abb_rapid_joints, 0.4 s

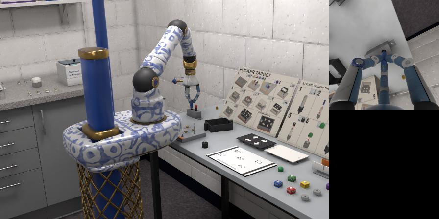R joints -25 51 18 80 -17 52 16, 507 320 92, -1 0 -100, 86 51 -1, 8, tips 0 -12 146, 10 6 146, -10 6 146. Torso joints 571. Base. Camera -712 -1475 712, 48 83 -29, 86 -52 -5
MoveAbsJ [-24.6,50.8,17.5,80.2,-17.2,52.1,16.1], vmax, fine, tool0;
g_MoveTo 8.4;
Set_thumb [0.0,-12.4,146.1];
Set_index [10.4,6.0,146.1];
Set_middle [-10.5,6.1,146.3];
Set_torso [571.4];
Set_base [0.0,0.0,0.0];

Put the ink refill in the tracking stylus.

MoveAbsJ [-23.2,36.3,18.5,92.7,-15.1,46.0,19.7], vmax, fine, tool0;
g_MoveTo 0.0;
Set_thumb [0.0,-0.3,139.9];
Set_index [-5.6,-3.2,136.1];
Set_middle [5.7,-3.5,136.1];
Set_base [0.1,0.0,0.0];
